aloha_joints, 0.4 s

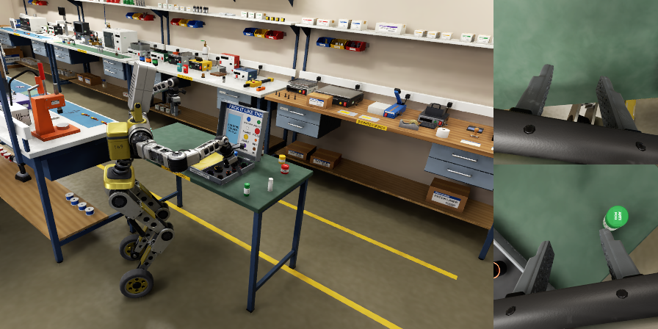R joints 96 64 -91 99 75 -71 39, 547 -333 126, 49 -1 -87, -2 -100 0, 54. L joints 145 79 -109 120 118 -115 61, 291 339 252, 0 0 -100, 26 -97 0, 51. Torso joints 317. Base. Camera 6 -1975 1019, 30 85 -44, 95 -31 5
[2.538, 1.373, -1.901, 2.092, 2.063, -2.010, 1.061, 0.46, 1.678, 1.114, -1.587, 1.728, 1.313, -1.231, 0.679, 0.49, 0.317, 0.000, 0.000, 0.000]

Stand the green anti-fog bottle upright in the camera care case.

[2.538, 1.373, -1.901, 2.092, 2.062, -2.010, 1.061, 0.46, 1.663, 1.194, -1.568, 1.682, 1.309, -1.225, 0.631, 0.52, 0.317, 0.000, 0.000, 0.000]
